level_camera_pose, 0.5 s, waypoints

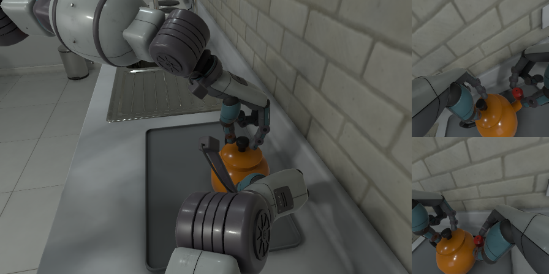R 100 403 357, -13 71 69, 98 0 18, 19, tips 21 31 153, 23 86 154, 8 54 93. L 78 372 468, 3 100 0, -95 3 -30, 7, tips 4 -39 153, 40 -76 154, 9 -56 87. Camera 520, -1 62 79, 100 1 0
R525601339487571569598500518019t500500500i500500500m500500500 L519593367503600500405503470007t500500500i500500500m500500500

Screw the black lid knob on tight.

R525601339487571569598500518018 L519593367503600500405503470000t520498499i484502500
